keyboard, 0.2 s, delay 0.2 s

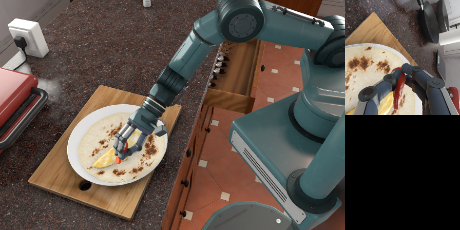R -127 625 419, -56 51 -66, -59 -80 -12, 0, tips 0 -7 124, 10 5 124, -10 6 125. Camera 720, 0 75 66, 100 0 0

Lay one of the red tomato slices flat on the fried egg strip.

> a5 f2 w12
